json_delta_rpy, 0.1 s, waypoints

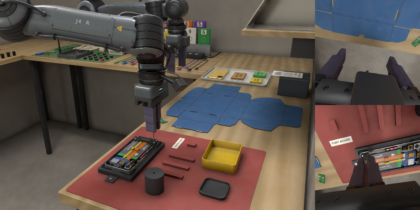R 421 -115 75, 0 0 -100, -4 -100 0, 12. L 330 260 140, 0 0 -100, 0 -100 0, 94. Base. Camera 765 -754 426, -42 83 -37, 89 45 -2

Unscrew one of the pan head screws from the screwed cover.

{"right": {"position": {"x": 0.1, "y": 1.3, "z": 0.6}, "rotation": {"roll": 0.1, "pitch": -0.2, "yaw": -12.9}, "grip": 0.00}, "left": {"position": {"x": 0.1, "y": 0.3, "z": 0.0}}, "base": {"forward": 0.0, "left": -0.3, "turn_left": 0.0}}
